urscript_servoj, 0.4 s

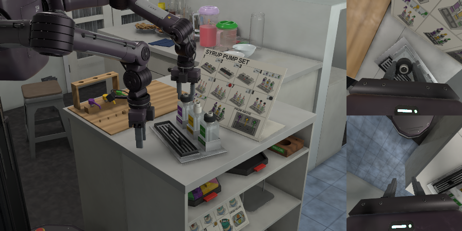R joints 101 33 -118 97 -67 6 156, 491 -156 159, 0 0 -100, 4 100 0, 40. L joints 96 25 -126 59 -63 21 23, 616 256 136, 1 1 -100, 97 -26 0, 42. Torso joints 814. Base. Camera 680 -1274 783, -7 90 -43, 100 7 -1
servoj([1.7597, 0.5684, -2.0628, 1.6886, -1.1642, 0.1067, 2.7142]) # right
rq_move(161) # right
servoj([1.6729, 0.4294, -2.2005, 1.0240, -1.0935, 0.3620, 0.3946]) # left
rq_move(157) # left
set_torso([0.814])
set_base([0.000, 0.000, 0.0000])

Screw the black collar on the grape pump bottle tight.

servoj([1.7578, 0.5679, -2.0636, 1.6877, -1.1626, 0.1055, 2.7141]) # right
servoj([1.6684, 0.4257, -2.2053, 1.0159, -1.0917, 0.3725, -0.5223]) # left
rq_move(180) # left
set_torso([0.815])
set_base([0.000, 0.000, 0.0003])
